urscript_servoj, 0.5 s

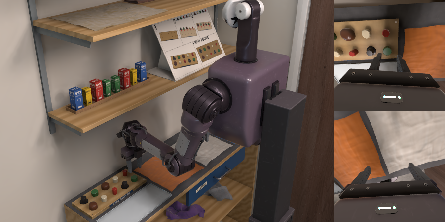R joints -3 -4 13 99 -36 -96 38, 422 -245 916, 0 0 -100, -25 -97 0, 110. L joints 18 -4 -13 71 -10 -89 16, 529 100 904, 0 0 -100, -13 -99 0, 44. Torso joints 916. Base. Camera -575 1154 1966, 58 -68 -45, -76 -64 -1
servoj([-0.0570, -0.0685, 0.2216, 1.7199, -0.6286, -1.6688, 0.6546]) # right
rq_move(0) # right
servoj([0.3111, -0.0752, -0.2234, 1.2392, -0.1781, -1.5555, 0.2784]) # left
rq_move(153) # left
set_torso([0.916])
set_base([0.000, 0.000, 0.0000])

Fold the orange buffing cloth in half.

servoj([0.0300, -0.0255, 0.1055, 1.6026, -0.4482, -1.6370, 0.8895]) # right
servoj([0.3613, -0.0833, -0.2394, 1.1669, -0.3177, -1.5368, 0.1067]) # left
set_base([0.000, 0.000, 0.0001])
